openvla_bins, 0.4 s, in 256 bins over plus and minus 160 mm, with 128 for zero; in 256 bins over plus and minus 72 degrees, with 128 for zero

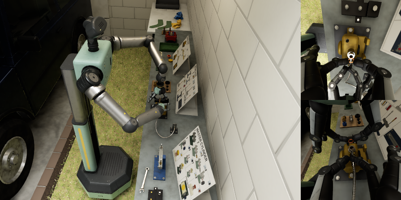R 70 46 1912, 4 -14 99, 100 7 -3, 0, tips 0 -12 144, 23 91 138, 0 3 145, -23 91 138. L 76 3 1942, -2 76 65, 100 6 -4, 9, tips 0 15 129, 23 -83 143, 0 -12 131, -23 -88 141. Base. Camera 1398, 3 -76 -65

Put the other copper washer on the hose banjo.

128 128 128 128 128 128 0 128 128 128 128 128 128 128 128 128 128 128 128 127 131 126 128 128 128 0 128 128 128 128 128 128 128 128 128 128 128 128 128 128 128
